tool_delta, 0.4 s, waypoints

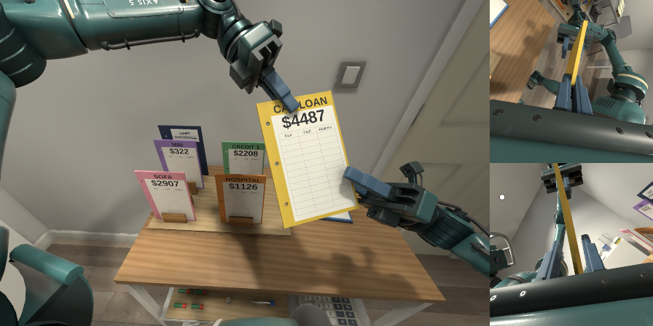R 176 214 248, -88 -40 24, -10 66 74, 32. L 78 116 319, 63 63 -45, 12 -65 -75, 4. Base. Head 17 37. Camera 1338, 0 60 80, 100 0 0

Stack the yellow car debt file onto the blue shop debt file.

R499499500500500500468 L500500500500500500496 E499499
